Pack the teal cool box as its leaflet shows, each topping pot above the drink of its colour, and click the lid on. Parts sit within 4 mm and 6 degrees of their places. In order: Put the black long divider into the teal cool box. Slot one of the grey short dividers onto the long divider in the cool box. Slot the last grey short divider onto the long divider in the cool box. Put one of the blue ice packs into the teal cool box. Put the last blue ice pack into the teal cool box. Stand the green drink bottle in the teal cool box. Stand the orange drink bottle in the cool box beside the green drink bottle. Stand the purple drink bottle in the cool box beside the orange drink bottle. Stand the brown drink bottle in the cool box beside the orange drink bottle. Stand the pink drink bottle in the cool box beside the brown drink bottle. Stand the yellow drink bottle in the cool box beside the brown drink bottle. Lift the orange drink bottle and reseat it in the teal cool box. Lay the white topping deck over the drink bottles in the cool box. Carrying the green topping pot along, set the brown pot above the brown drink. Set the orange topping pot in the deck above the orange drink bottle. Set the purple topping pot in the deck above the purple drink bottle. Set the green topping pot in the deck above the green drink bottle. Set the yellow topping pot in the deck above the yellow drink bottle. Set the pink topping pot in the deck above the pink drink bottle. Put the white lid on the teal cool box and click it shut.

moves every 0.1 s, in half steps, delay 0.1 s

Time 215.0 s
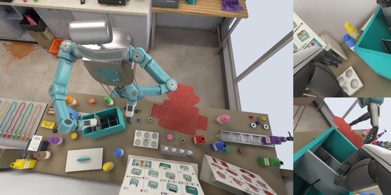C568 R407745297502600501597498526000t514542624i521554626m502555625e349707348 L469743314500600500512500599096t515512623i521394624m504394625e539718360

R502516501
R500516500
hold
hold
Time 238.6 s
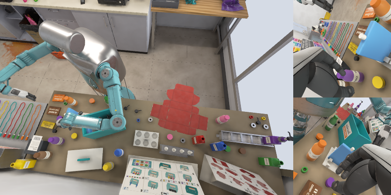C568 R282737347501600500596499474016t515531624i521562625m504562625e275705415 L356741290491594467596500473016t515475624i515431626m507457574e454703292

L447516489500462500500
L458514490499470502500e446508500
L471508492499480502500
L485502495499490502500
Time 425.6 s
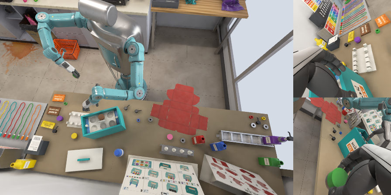C568 R355736399500600500577500437040t515518624i521573625m504574625e310679479 L397739330500600500593500537050t515486625i521421625m504421625e479728353

L442560570500512500500
L443560568502512501500
L443560568499512502500
L442562570499510502500
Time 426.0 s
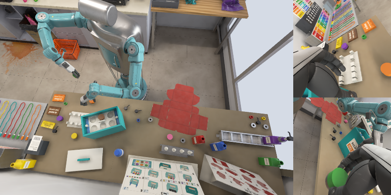C568 R354737399500600500577500437040t515518624i521573625m504574625e310679479 L385752345500600500596500529050t515486625i521421625m504421625e473735359

L443562568500510500500
L451572561500512500500
L460582549500514500500
L474592534502512501500
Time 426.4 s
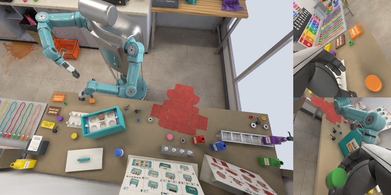C568 R354737399500600500577500437040t515518624i521573625m504574625e310679479 L374766358500600500598500521050t515486625i521421625m504421625e466741366

L484592519501512503500
L493578510499510502500
L498554504
L499528502500502500500
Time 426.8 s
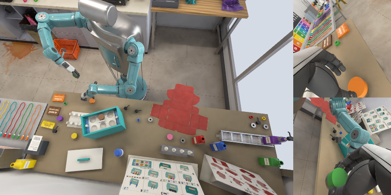C568 R354737399500600500577500437040t515518624i521573625m504574625e310679479 L370782363500600500599500513050t515486625i521421625m504421625e465745372

L500510500
hold
hold
L501514498t500503500i500496500m500496500
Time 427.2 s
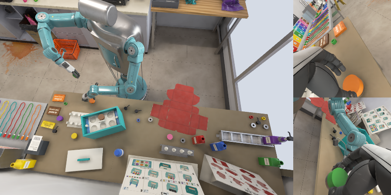C568 R354737399500600500577500437040t515518624i521573625m504574625e310679479 L370788364500600500599500511050t515486625i521421625m504421625e465746373

L501530498
L500536500
L502532501
L502520501
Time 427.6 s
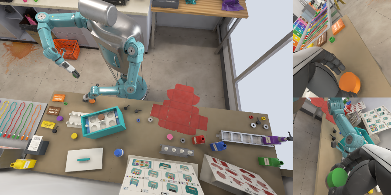C568 R354737399500600500577500437040t515518624i521573625m504574625e310679479 L370793363500600500599500512056t515488625i521417625m504417625e465747374

hold
hold
hold
Lt500494500i500505500m500505501
hold
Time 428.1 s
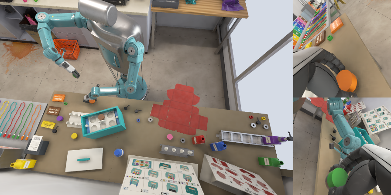C568 R354737399500600500577500437040t515518624i521573625m504574625e310679479 L370795364500600500599500512056t515488625i521417625m504417625e465747375

Li500505500m500505500
Lt500496500i500505500m500505500
Lt500496500i500505500m500506500
Lt500496500i500505500m500505500
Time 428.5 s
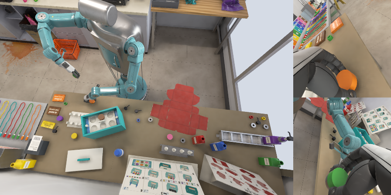C568 R354737399500600500577500437040t515518624i521573625m504574625e310679479 L370795364500600500599500512043t515482625i521424625m504424625e465747375

Lt500501500i500505500m500502500
Lt500497499i500501500
Lt500495499m500501499
Lt500494499m500502499
L500492500i500502499
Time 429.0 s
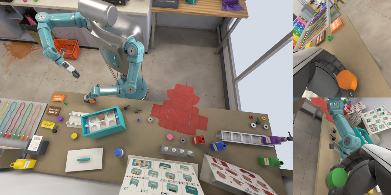C568 R354737399500600500577500437040t515518624i521573625m504574625e310679479 L370795364500600500599500512041t515482624i521427626m504427626e465747375

L500476500
L498458499
L498446499
L500446500
